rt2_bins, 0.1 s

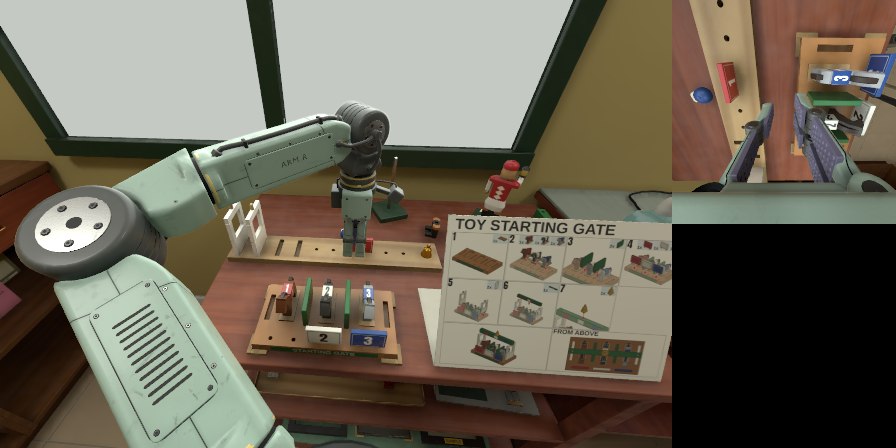R 671 0 137, -1 0 -100, -100 -1 1, 26. Base. Camera 242 7 530, 78 6 -62, 8 -100 0

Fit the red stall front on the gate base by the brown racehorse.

0 145 130 123 128 128 128 199 128 128 128
